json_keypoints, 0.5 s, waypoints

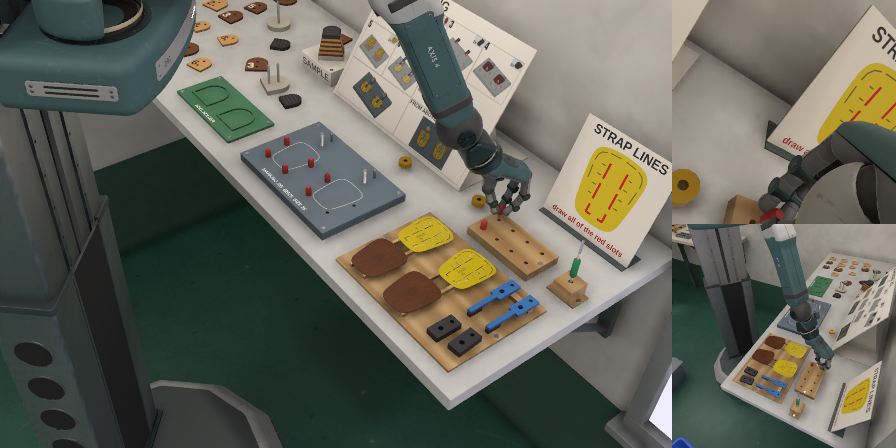R 650 232 873, 0 0 -100, 94 34 0, 3, tips 14 36 124, 24 54 126, 6 55 125. Base. Camera 444 -887 1823, -6 74 -67, 100 10 2
{"arm": {"points": [650.0, 231.7, 992.8, 639.3, 227.7, 872.8, 661.1, 235.7, 872.9], "thumb": [14.4, 36.1, 124.0], "index": [24.2, 54.1, 126.1], "middle": [6.0, 54.5, 124.9]}, "base": [0.0, 0.0, 0.000]}

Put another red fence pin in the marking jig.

{"arm": {"points": [560.3, 235.8, 1019.8, 551.3, 232.1, 899.8, 569.7, 240.1, 899.9], "thumb": [16.3, 46.1, 121.0], "index": [22.1, 47.0, 123.1], "middle": [5.6, 51.0, 123.2]}}
